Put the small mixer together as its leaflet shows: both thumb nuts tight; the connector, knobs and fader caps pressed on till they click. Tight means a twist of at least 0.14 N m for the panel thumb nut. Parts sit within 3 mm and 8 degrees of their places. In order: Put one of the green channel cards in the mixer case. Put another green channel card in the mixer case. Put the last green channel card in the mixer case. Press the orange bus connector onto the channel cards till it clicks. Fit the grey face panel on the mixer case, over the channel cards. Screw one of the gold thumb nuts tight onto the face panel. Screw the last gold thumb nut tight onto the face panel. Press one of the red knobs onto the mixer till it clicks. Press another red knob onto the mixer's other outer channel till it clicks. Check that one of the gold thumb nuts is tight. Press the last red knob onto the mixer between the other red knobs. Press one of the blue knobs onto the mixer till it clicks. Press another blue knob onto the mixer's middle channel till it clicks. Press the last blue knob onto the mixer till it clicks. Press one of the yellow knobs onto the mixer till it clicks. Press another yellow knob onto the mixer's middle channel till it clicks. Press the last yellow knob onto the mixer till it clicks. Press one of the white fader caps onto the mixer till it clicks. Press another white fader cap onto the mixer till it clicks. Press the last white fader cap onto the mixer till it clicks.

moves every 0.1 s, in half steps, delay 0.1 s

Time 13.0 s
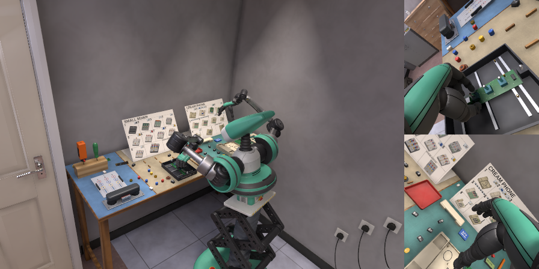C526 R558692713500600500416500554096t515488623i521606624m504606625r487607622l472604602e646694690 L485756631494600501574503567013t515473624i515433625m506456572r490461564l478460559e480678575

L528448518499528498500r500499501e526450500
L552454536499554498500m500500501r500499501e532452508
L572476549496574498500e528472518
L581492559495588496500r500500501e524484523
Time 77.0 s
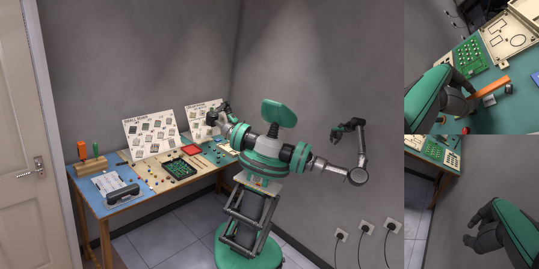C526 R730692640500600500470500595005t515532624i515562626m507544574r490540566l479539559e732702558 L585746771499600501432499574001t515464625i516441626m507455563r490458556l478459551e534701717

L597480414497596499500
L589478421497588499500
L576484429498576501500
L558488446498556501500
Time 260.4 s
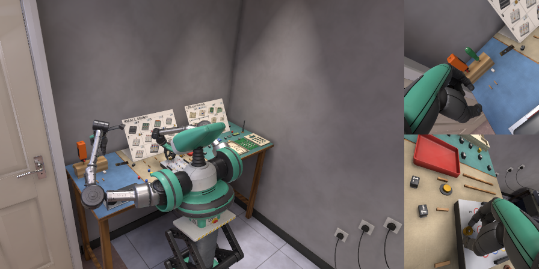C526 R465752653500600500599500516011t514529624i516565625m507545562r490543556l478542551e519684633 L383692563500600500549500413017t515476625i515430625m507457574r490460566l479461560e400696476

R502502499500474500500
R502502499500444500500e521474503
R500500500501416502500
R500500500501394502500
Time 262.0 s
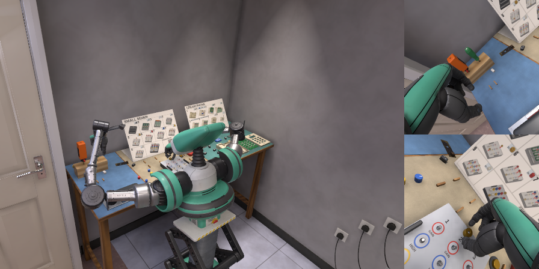C526 R465753653501600501407501537013t515527624i515567626m506544571r490539564l478540558e570684640 L383692563500600500549500413017t515476625i515430625m507457574r490460566l479461560e400696476

R500500507501418502500m500500502r500501502
R502502506500414500500m500500502
R500500504502408499500l501499501
R500502500502400499500
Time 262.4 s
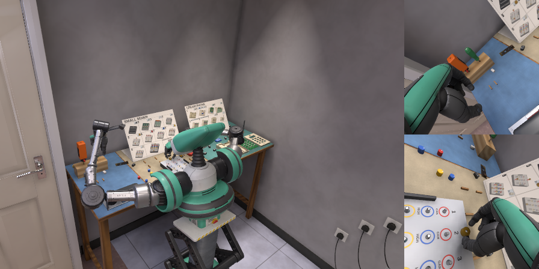C526 R465752653501600501402501478013t515527624i515567626m506544574r490540566l478540559e570693642 L384692563500600500549500413017t515476625i515430625m507457574r490460566l479461560e400697476

R500504500502390499500
R499504498499382498500e396520508
R499504498499380498500
R498502497501382497500
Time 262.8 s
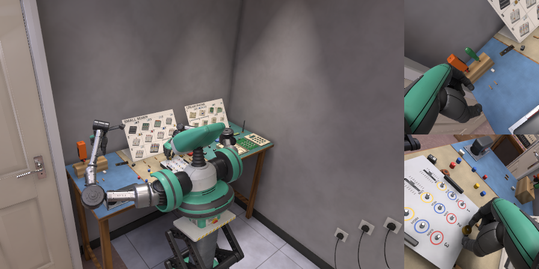C526 R465753653500600500445500416013t515527624i515567626m506544574r490540566l479539560e555699645 L384692563500600500549500413017t515476625i515430625m507457574r490460566l479461560e400697476

R500504496502386499500e381504482
R501500497502406499500
R502500499502434496500
R503502501502462496500
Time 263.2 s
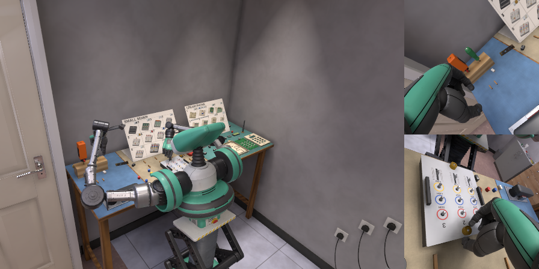C526 R465752653499600499513499401013t515527624i515567626m506544574r490540566l479539560e533700642 L383692563500600500549500413017t515476625i515430625m507457574r490460566l479461560e400696476

hold
hold
Ri501499500
Rt500504500i501494500
hold
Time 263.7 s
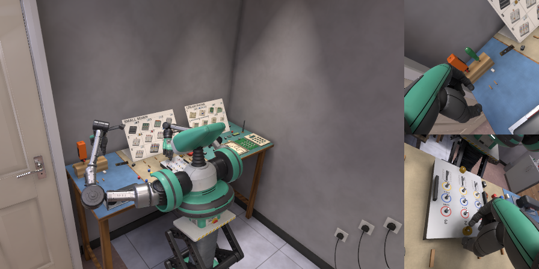C526 R465752653500600500524499403013t515527624i515566626m506544574r490540566l479539560e529700640 L383692563500600500549500413017t515476625i515430625m507457574r490460566l479461560e400696476

Rt500504500i500494500
Rt500504500i501493499
Ri501493499
Rt500501500i500498499
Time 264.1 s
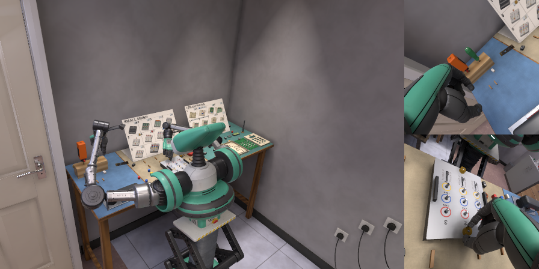C526 R465752653500600499524499403006t515532624i515562626m506544574r490540566l479539560e529700640 L383692563500600500549500413017t515476625i515430625m507457574r490460566l479461560e400696476

Rt500505498i501491497m500500499r500500499l500500499
Rt501512496i502485495m500500497r500500497l500500498
Rt501516494i503480493l501500497
Rm500500497r500500497
R499500503500510500500m500500497r500500497l501501497
R499500503500526500500t502515495m500500497r500500497
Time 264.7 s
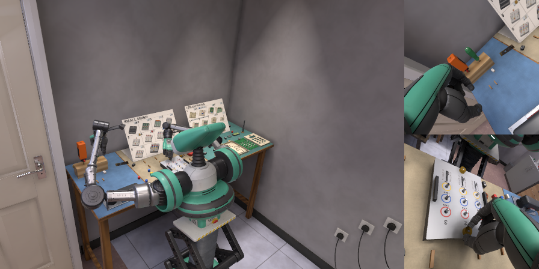C526 R465752653500600499524499403004t515533624i515560626m507544571r490540563l479539556e529700640 L383692563500600500549500413017t515476625i515430625m507457574r490460566l479461560e400696476

R499500503503554501500m500500497r500500497l500500498
R500500504503584501500m500500497r500500497l500500498e585494521
R500498504500608500500
R500496507498620501500i503482493m500500497r500501497l500501498e620488513
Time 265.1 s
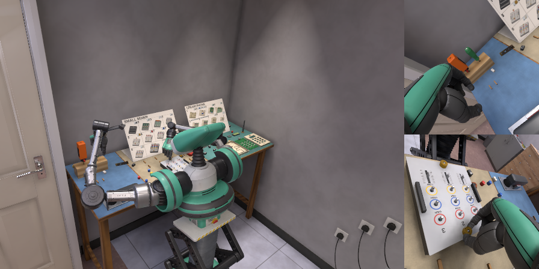C526 R465753653501600501483501402004t515533624i515560626m507544567r490540559l479540553e538700643 L383692563500600500549500413017t515476625i515430625m507457574r490460566l479461560e400696476

R500496507499624503500
R502494506499626503500m500500497e617478493
R502494503498618504500t500515495m500501498r500501499l500501499
R499492503497604507500e573462484
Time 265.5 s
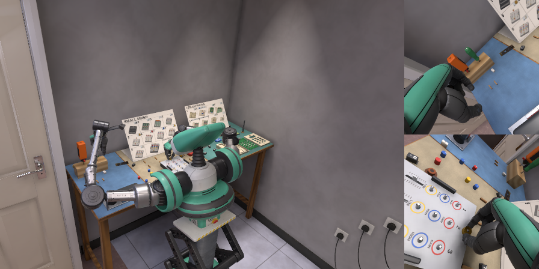C526 R465753653502600501410502456004t516533624i515560625m507545563r490541557l478541552e564696644 L383692563500600500549500413017t515476625i515430625m507457574r490460566l479461560e400696476

R499492498499594506500e551456483
R499492498498588504500i503483494r499501499e531454482
R498492497497584502500e515468490 Le499504503
R498492497498584501500e504494500
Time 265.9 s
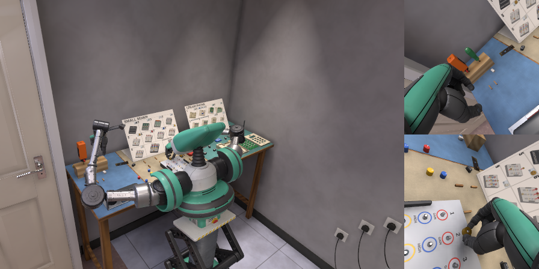C526 R465753654501600500401501510005t515532624i516559625m507545563r490542556l478541551e571690641 L383692563500600500549500413017t515476625i515430625m507457574r490460566l479461560e400696476

R500496496500590500500e490514507
R499494498498596501500
R499494498498582501500
R499492498500560500500
